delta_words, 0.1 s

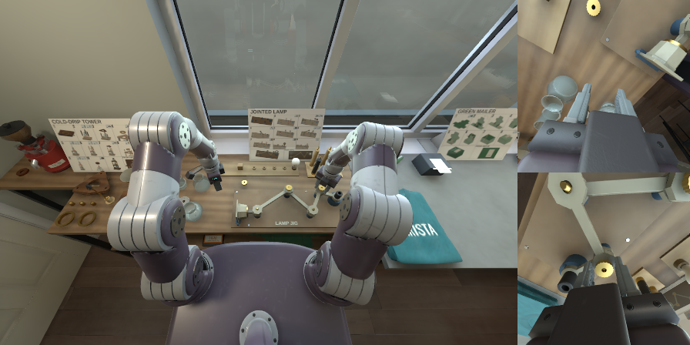R 306 727 428, 1 100 0, -77 1 64, 38. L -190 675 420, 0 100 -1, 36 -1 -93, 44. Base. Head 0 54. Camera 825, 0 81 58, 100 0 0

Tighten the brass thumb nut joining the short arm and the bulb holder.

R right 0 tipaway 0 close 38 L right 0
